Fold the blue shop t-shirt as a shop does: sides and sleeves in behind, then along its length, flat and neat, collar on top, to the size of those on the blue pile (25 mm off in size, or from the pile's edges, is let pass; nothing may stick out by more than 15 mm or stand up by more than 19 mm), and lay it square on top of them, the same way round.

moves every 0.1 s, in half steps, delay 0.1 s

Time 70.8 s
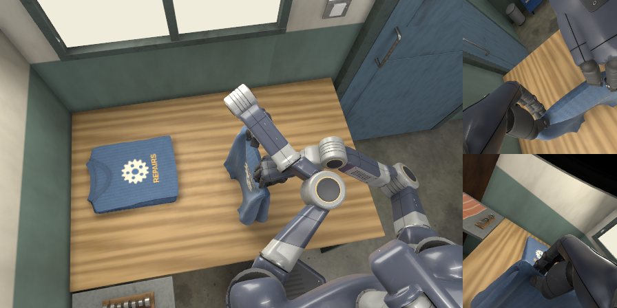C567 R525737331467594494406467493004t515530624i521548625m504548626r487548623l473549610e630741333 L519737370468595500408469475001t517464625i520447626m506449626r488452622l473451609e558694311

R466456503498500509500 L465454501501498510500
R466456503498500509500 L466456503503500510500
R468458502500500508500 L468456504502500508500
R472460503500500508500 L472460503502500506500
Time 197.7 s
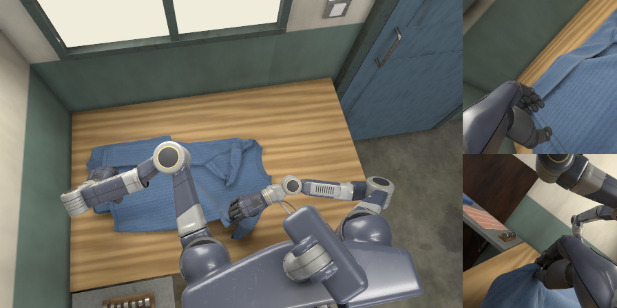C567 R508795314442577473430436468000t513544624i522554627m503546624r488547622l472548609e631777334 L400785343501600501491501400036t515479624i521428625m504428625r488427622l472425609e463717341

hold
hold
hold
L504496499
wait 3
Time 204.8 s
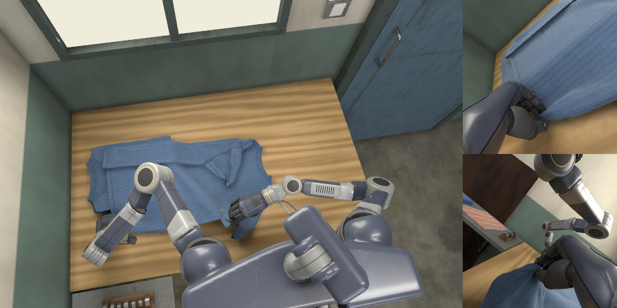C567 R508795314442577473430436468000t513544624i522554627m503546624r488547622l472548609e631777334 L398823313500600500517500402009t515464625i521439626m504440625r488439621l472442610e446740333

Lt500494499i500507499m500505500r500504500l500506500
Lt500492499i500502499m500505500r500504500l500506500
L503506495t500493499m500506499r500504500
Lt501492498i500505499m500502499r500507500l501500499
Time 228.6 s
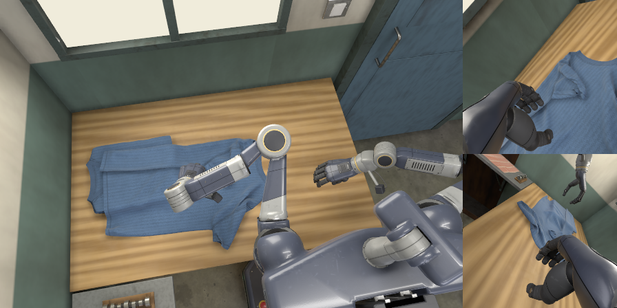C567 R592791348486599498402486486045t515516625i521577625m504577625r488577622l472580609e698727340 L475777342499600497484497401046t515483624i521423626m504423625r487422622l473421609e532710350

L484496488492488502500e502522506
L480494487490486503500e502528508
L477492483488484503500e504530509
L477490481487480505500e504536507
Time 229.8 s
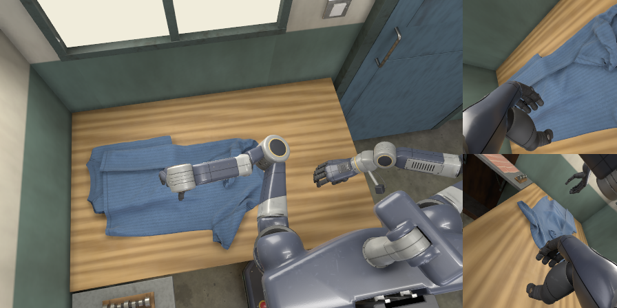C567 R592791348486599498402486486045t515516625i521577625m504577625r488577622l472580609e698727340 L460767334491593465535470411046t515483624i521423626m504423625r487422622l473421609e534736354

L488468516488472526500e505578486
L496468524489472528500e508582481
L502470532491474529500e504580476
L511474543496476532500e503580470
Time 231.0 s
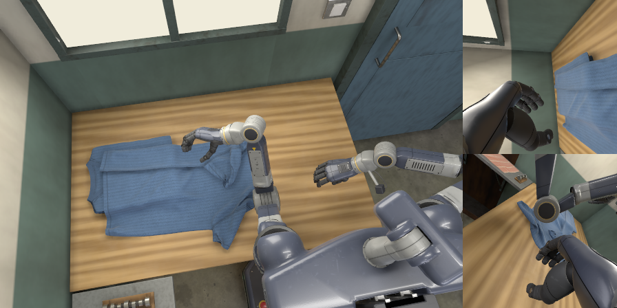C567 R592791348486599498402486486045t515516625i521577625m504577625r488577622l472580609e698727340 L478764369443568454571514431046t515483624i521423626m504423625r487422622l473421609e535790326

L595576603494574516500e479550429
L614586611486596510500e478542431
L632586604488604503500e477536436
L643566589499600496500e473526445
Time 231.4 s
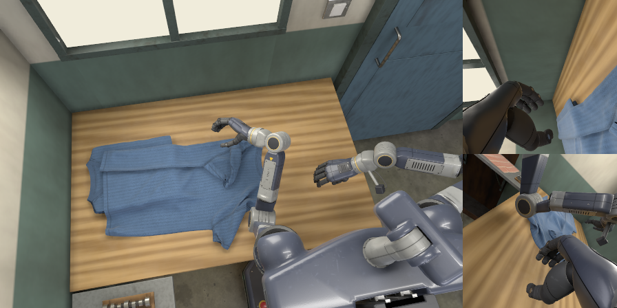C567 R592791348486599498402486486045t515516625i521577625m504577625r488577622l472580609e698727340 L499780391420560489522513403046t515483624i521423626m504423625r487422622l473421609e532798314

L641536573513590486500e469514460
L627502558523576476500e466504480
L603476548523560469500e459494502
L576466538515546469500e452484521
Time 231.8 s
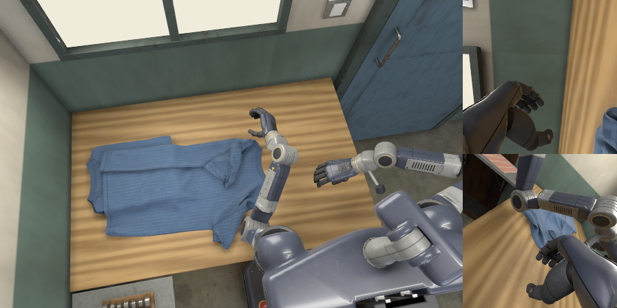C567 R592791348486599498402486486045t515516625i521577625m504577625r488577622l472580609e698727339 L529787408438566542464523410046t515483624i521423626m504423625r487422622l473421609e526802306

L551466530508538473500e444476531
L535472522500532477500e438470533
L522480513495528481500e433464530
L514488505491524482500e431462522
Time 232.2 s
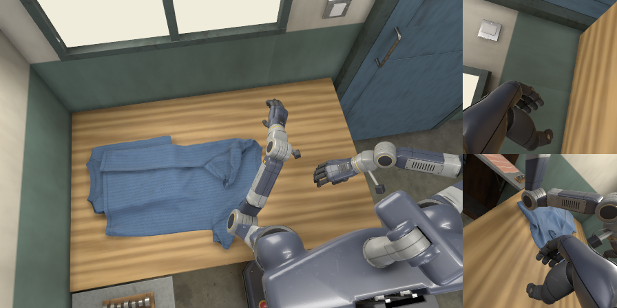C567 R592791348486599498402486487045t515516625i521577625m504577625r488577622l472580609e698727339 L542782415465574557447534423046t515483624i521423626m504423625r487422622l473421609e514797311

L505496497488522485500e432462516
L497504490486518487500e434460509
L490510486484516488500e434460501
L485516481482512486500e437460496
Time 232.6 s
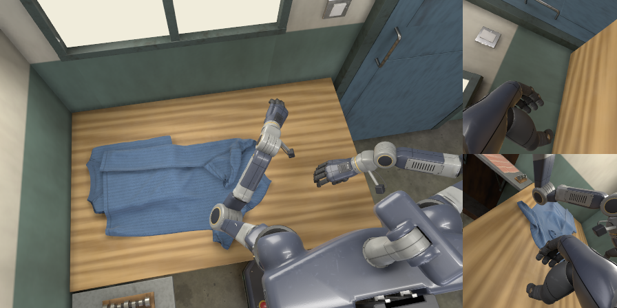C567 R592791348486599498402486487045t515516625i521577625m504577625r488577622l472580609e698727339 L544784413484584552438532428046t515483624i521423626m504423625r487422622l473421609e496787314

L482520478480510489500e442460492
L479522474479508489500e448460489
L474522472479506489500e451460486
L472524470479502489500e454464483
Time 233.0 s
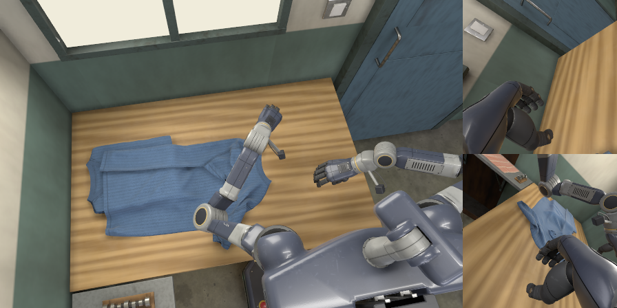C567 R592791348486599498402486487045t515516625i521577625m504577625r488577622l472580609e698727339 L540788408493591541437527428046t515483624i521423626m504423625r487422622l473421609e487781312

L472522470481500490500e458466482
L472520470481500490500e462466481
L472520472481498490500e468468481
L473518474483498492500e473472482
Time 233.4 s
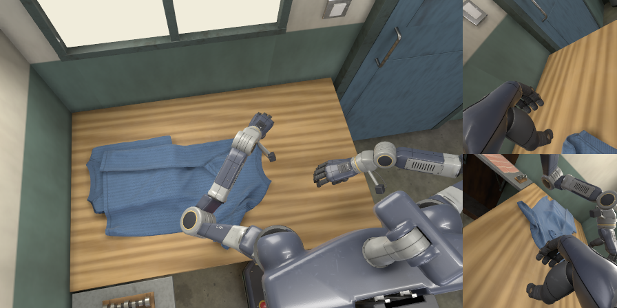C567 R592791348486599498402486486045t515516625i521577625m504577625r488577622l472580609e698727339 L534794401500596527438521424046t515483624i521423626m504423625r487422622l473421609e477773307

L475514475485498491500e475474484
L477512477486496493500e479478485
L480510480488496495500e484482488
L485508483490498494500e487486489
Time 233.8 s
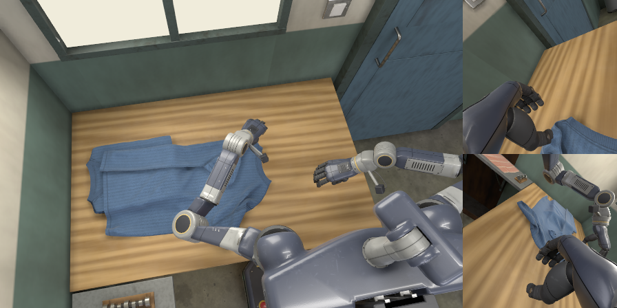C567 R592791348486599498402486486045t515516625i521577625m504577625r488577622l472580609e698727339 L529797396505599516441516421046t515483624i521423626m504423625r487422622l473421609e472768303

L488506487493498496500e492490492
L491504490495498497500e494492493
L496502493
hold
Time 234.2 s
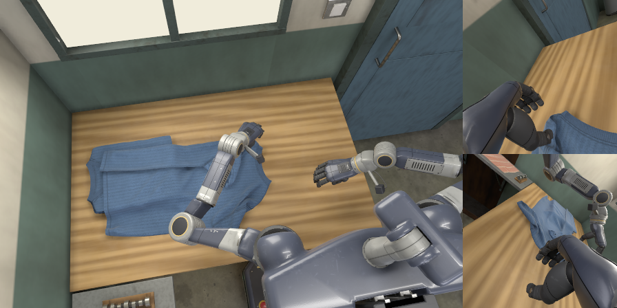C567 R592791348486599498402486486045t515516625i521577625m504577625r488577622l472580609e698727340 L527799394508599511443514419046t515483624i521423626m504423625r487422622l473421609e470765301

hold
hold
R495500497t500509500i500491500m500492500r500492500l500492500 Lt500491500i500509500m500508500r500509500l500508500
R489502497t500512500i500488500m500488500r500488500l500489500 L499502498t500488500i500512500m500512500r500512500l500512500
R478504495500502500500t499512500i500488500m500488500r500488500l500489500 L499506498500502500500t500488500i500513500m500512500r500512500l500512500
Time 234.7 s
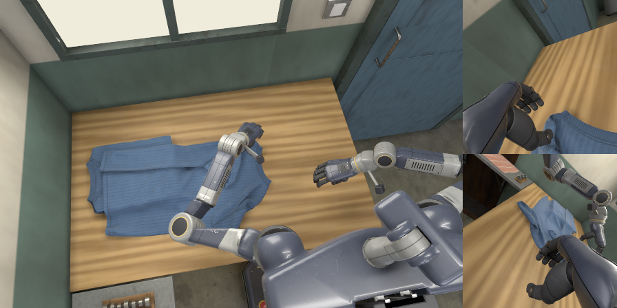C567 R592791348486599498402486487042t516518625i521575626m504575625r488576622l472578609e698727340 L527799393508599511443514419042t515482624i521425626m504425625r487424622l473423609e470765300

R467506494500504500500t499510500i500494500m500495500r500495500l500493500 L500508500500504500500t500491500i500506500m500505500r500506500l500505500
R457508495501504502500t500504500i500495500m500495500r500495500l500495500 L500510500500504500500t500498500i500505500m500505500r500505500l500505500
R449512493501506502500i500499500m500499500l500496500e446474553 L500514500499506502500t499497500m500504500
R440516493501508502500t501507497i500494498m500496499e427462560 L502516499499508502500t500498499i500503499m500501499
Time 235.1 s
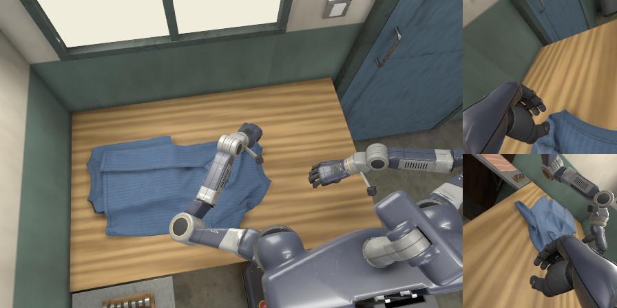C567 R583793347485599498402485489016t515531625i521562626m504563625r488564622l472566609e688723350 L527801394508599511441514421018t516470624i521437626m504437626r487437622l472435609e470766301

R434518492501506502500t500501500i500499500m501500500e417464561 L501518498500508500500t501487496i499508497m500503498
R433520490501506502500t500507498i500496499m500498499e415480555 L499520498500506500500t500498499i500502499m500501499
R435520490501508502500t501512496i500494498m500497499 L500518500500506500500t501491498i500505499m500504500
R437522489499508502500t502517494i500491497m500495498 L502516499500508500500t501486495i500507498m500505499
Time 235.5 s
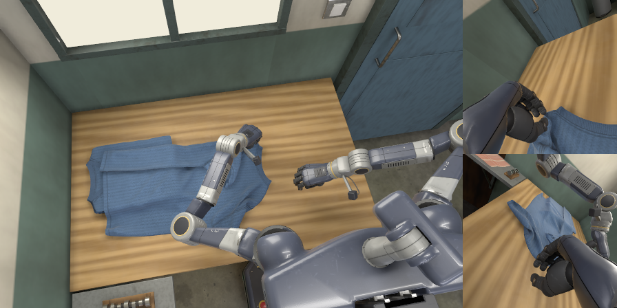C567 R571797346485599499401485493011t515535624i521560625m504562625r488562622l472564609e674718360 L526805394508599510437513424006t516462622i521443624m504440624r487438622l472437609e471767301

R438522491499508504500t499494502i500504501m500500501 L502518499501508502500t502482493i499510497m500506498
R438524493501506504500i500506502 L502518499499508502500t499510503i500494502m500497501
R438524493502506501500 L502518499498508501500
R434524494t500495501 L500518500500508500500
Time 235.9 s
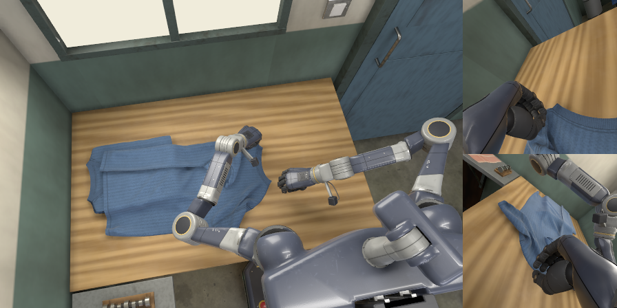C567 R555803344483599500401483499009t515536624i521560625m504560625r488562622l472564609e659737368 L527810394508599509432512428001t516459622i521443624m504442624r487438622l472437609e472769302

R430526493e429540514 L500518500500508500500
R430528493 L500516500501506502500
R434530494501500502500 L502516499501506502500
R445532496 L501516498498508501500
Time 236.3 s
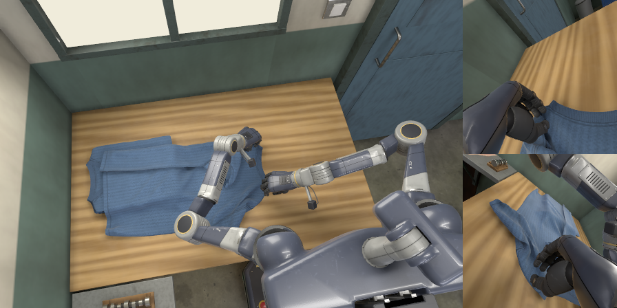C567 R541808344483599500401483500013t515533624i521561625m504560625r488562622l472564609e647744370 L526813394508599508428511431013t515467624i521440625m504439625r487438622l472437609e473770303

R458532496 L502514499498506501500e502498508
R474528496 L502512499500504500500
R487524497 L502508499500504500500
R496518499 L502506499
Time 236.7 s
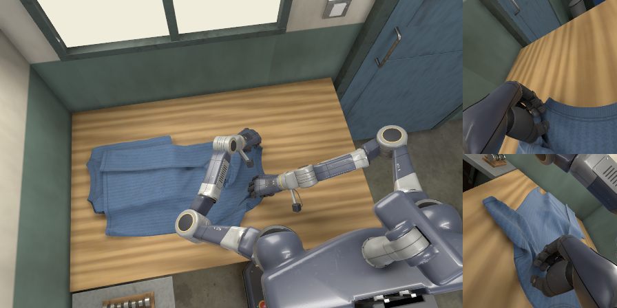C567 R531816343483599500401483500013t515533624i521561625m504560625r488562622l472564609e637752369 L526817394508599507425511435013t515467624i521440625m504439625r487438622l472437609e474771304

R499512498 L502502499501502502500
R501506498
R501502498
hold
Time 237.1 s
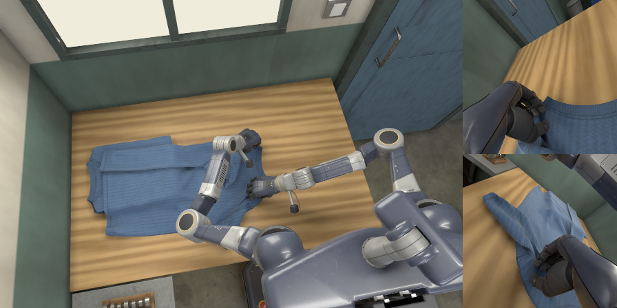C567 R530819343483598500402483500013t515533624i521561625m504560625r488562622l472564609e636753368 L526818395508599507424510436013t515467624i521440625m504439625r487438622l472437609e475771304

hold
hold
hold
R504498499 L504498499
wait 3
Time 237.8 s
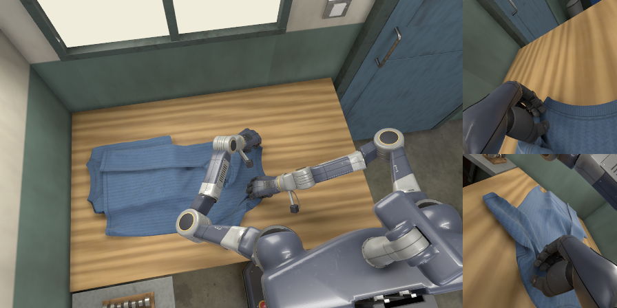C567 R530819343483598500402483500013t515533624i521561625m504560625r488562622l472564609e637753368 L527818395508599507424510436013t515467624i521440625m504439625r487438622l472437609e475771304

R501500498 L501502498
R501506498 L501506498
R502508499 L501510498
R502506499 L502508499
R503504497 L502506499
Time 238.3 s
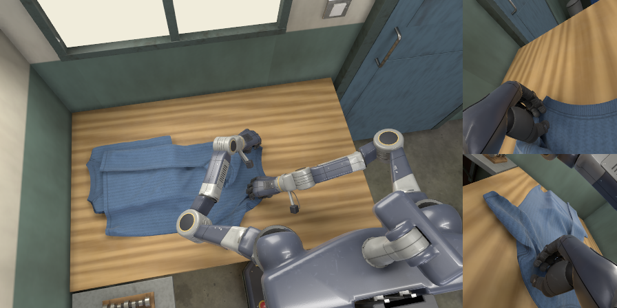C567 R530820343483598500402483500013t515533624i521561625m504560625r488562622l472564609e637754368 L527819395508599507424510436013t515467624i521440625m504439625r487438622l472437609e475772304

R503504497 L501504498
R501506498 L501504498
L502504499
R501504498 L504504499
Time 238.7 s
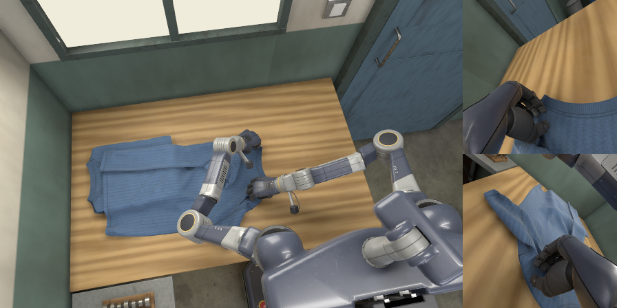C567 R530821343483598500402483500013t515533624i521561625m504560625r488562622l472564609e637755368 L526821395508599507424510436013t515467624i521440625m504439625r487438622l472437609e475773304

R502504499 L503504497
R502506499 L501506498
hold
R501506498 L502504499
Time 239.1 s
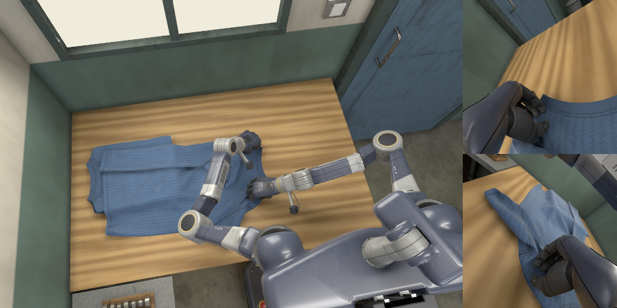C567 R530822343482598500402482500013t515533624i521561625m504560625r488562622l472564609e637756368 L527822395508599507424510436013t515467624i521440625m504439625r487438622l472437609e476773304

L502506499
R502504499
Lt500500501
R502504499t501499501
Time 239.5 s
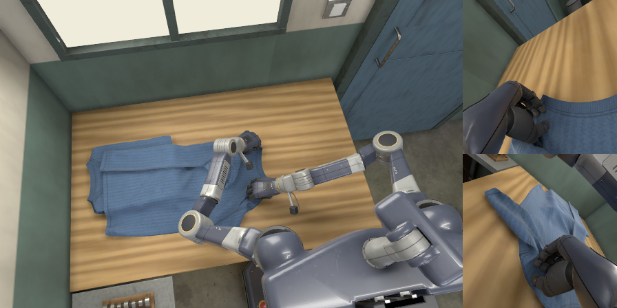C567 R530822343482598500402482500012t515534624i521561625m504560625r488562622l472564609e637756368 L527823395508599507424510436013t515467624i521440625m504439625r487438622l472437609e476774304

Rt501498501
hold
L502506499
R504504499 L504506499
R508504500t501497501 L508506500
R515506502 L515506500
R521504503 L521506501
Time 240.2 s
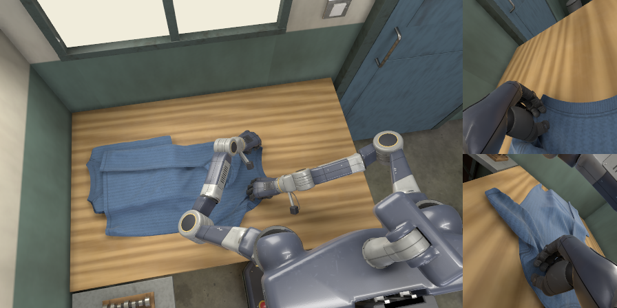C567 R531822343482598500402482500010t515535624i521561625m504560625r488562622l472564609e638756368 L527822395507599507424510436013t515467625i521440625m504439625r487438622l472437609e476773305

R528504503t500494501 L525504502
R532506504t500494502 L532504502
R536506505t499493502 L536506503t502500499
R541504506t499492502 L542506504t502499499
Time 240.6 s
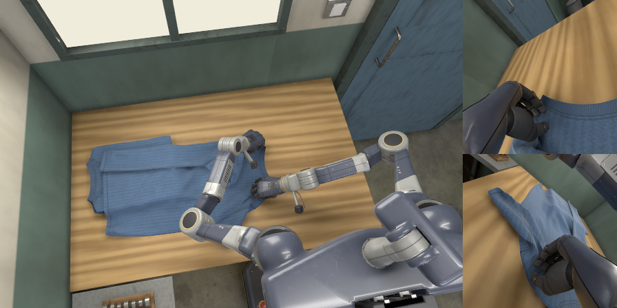C567 R536822344482598500402482500009t516536624i521561625m504560625r488562622l472564609e642756367 L531822396507600507424510436014t514468625i521440625m504439625r487438622l472437609e477774306

R547506506t499491502 L549504504
R551506507t499491501 L553504507
R554506509t499490502 L553504507t503498500
R556508508t498490502 L553504507
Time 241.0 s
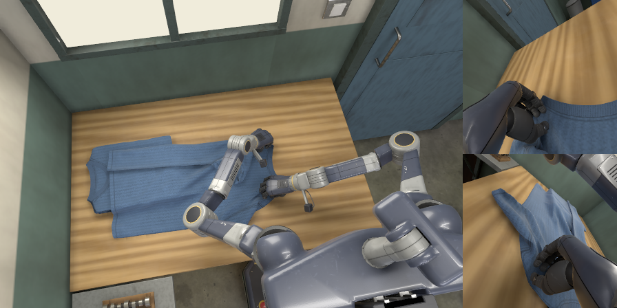C567 R544822345482598500402482500010t516535624i521561625m504560625r488562622l472564609e651754367 L541823397507600507424510436014t514468624i521440625m504439625r487438622l472437609e480774311

R556508508 L555504506
R558508508t498490502 L555504506
R558508508t499490502 L555506506
R556506508t499489502 L555506506
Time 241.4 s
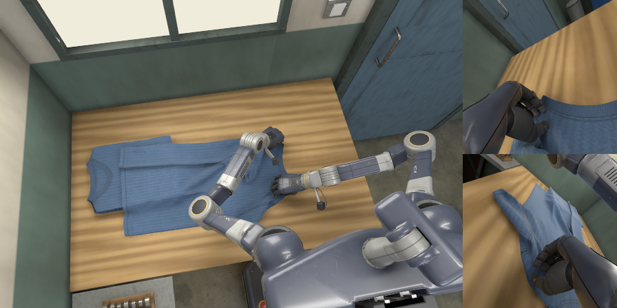C567 R556822347482598500402482500011t515535624i521561625m504560625r488562622l472564609e662750365 L552823399507600507424510436013t515467624i521440625m504439625r487438622l472437609e484774317

R556506510 L555506506
R556506510 L553506507499500498500t503499500
R556506508499500498500 L553506507
R556506508t500490501 L555506506t503499501
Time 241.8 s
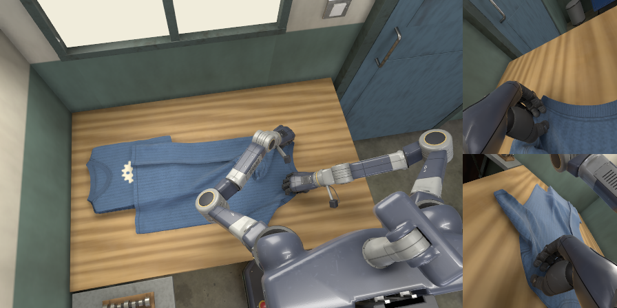C567 R567822349482598500402482500013t515533625i521561625m504560625r488562622l472564609e671743363 L563823401508599507424510436013t515467624i521440625m504439625r487438622l472437609e489774322

R556506508 L555506506
R558506508 L553504507
R558506508t500493501 L553506507
R556506508 L553506507
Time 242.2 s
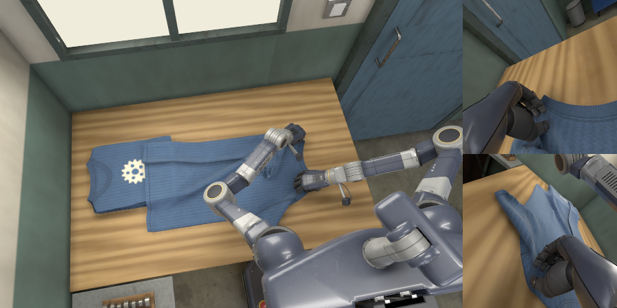C567 R578822351482598500402482500015t515530624i521561625m504560625r488562622l472564609e676732361 L574822403508599506424510436013t515467625i521440625m504439625r487438622l472437609e496774328

R556506508t500501500i500498500m500499500r500494500l500494500 L553506505
R556506508t501508498i500496499m500498499 L553506507t502499499
R554506509t501513497i500494498m500496499 L553506507
R554504509t501509498r500497500l500497500 L553506507
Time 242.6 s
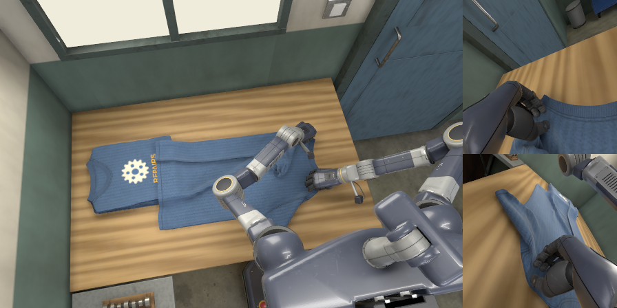C567 R590822352482598500402482500009t515535623i521559625m504560625r488557622l472559610e678721358 L585822406508600506424510436013t515467625i521440625m504439625r487438622l472437609e503773334

R553502507t500502500 L553504505
R551500505t499497501i500500501r500498500l500498500 L553504505
R547502506t499496501r500498500l500498500 L549504506
R545504505t499496502i500501501 L545504505
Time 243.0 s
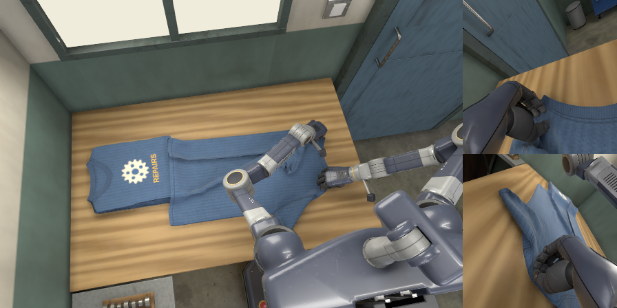C567 R601823354482598500402482500000t516542622i521555624m504556624r488554622l472556610e681715355 L596823408508600506424510436013t515467624i521440625m504439625r487438622l472437609e512772339

R540506504t500495502m500500501r500498500 L540506504
R534506506l500499500 L536506503
R531506507 L530506503
R526504506t499493502m500499500r500499500l500499500 L525506502
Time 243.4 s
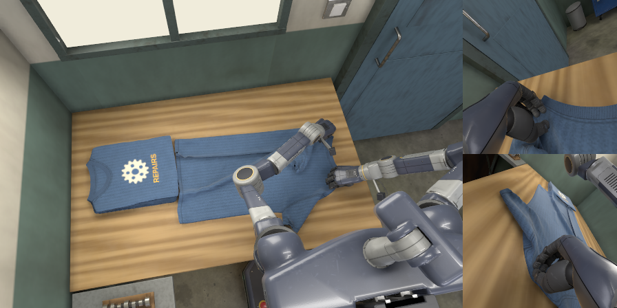C567 R610823356482598500402482500000t516543622i521556625m504557625r488552622l472555610e688715349 L605823409508599506424510436013t515467624i521440625m504439625r487438622l472437609e520770342

R520504505 L521506501t501500501
R515506502 L515506500
R511506501 L508506498
L505506497
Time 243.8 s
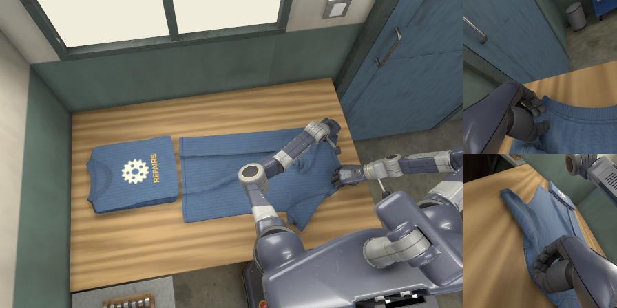C567 R614823356482598500402482500000t516543622i521556625m504556625r488551622l472554610e690714346 L609822410508599507424510436014t515468625i521440625m504439625r487438622l472437609e523770343

R502504501
hold
hold
Lt502499499
R501504502499500498500
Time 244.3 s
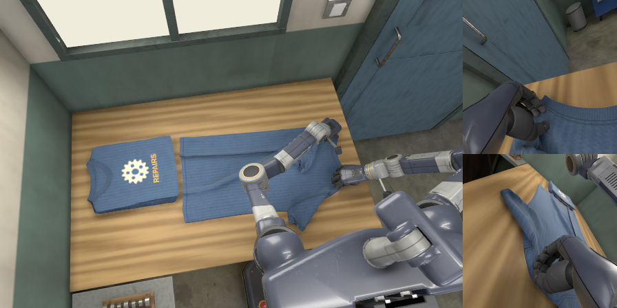C567 R615823356482598500402482500000t516542622i521556625m504556625r488551622l472554610e691714346 L610822410508599507424510436013t515468625i521440625m504439625r487438622l472437609e524770343

hold
R500504500501500496500t499493502e502506499 Lt502499500
R500504500502502491500e502504499
R498504501501502489500e493498506
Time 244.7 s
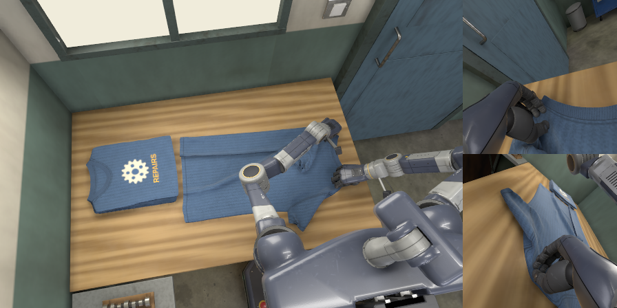C567 R615823356485599500401485500000t516542622i521556625m504556625r488551622l472554610e691714346 L610822410508599507424510436013t515467624i521440625m504439625r487438622l472437609e524770343

R498504501500500492500e492498508
L499506498t502499500
R500504500501500496500e501504502
R500504500501500496500
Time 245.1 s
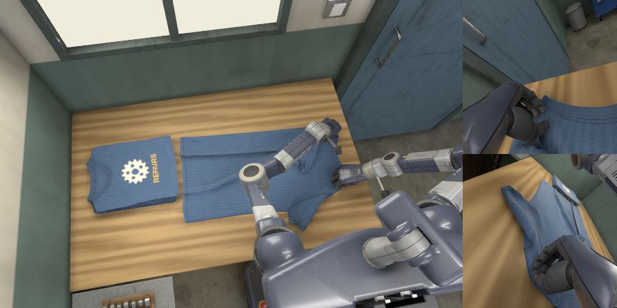C567 R615823357489599500401489500000t516541622i521556625m504556625r488551622l472554610e690713346 L610822410508599507424510436013t515467624i521440625m504439625r487438622l472437609e524770343

R498502501500500494500e495500505
R498502501500500494500
R498504499501500496500e497502505
hold
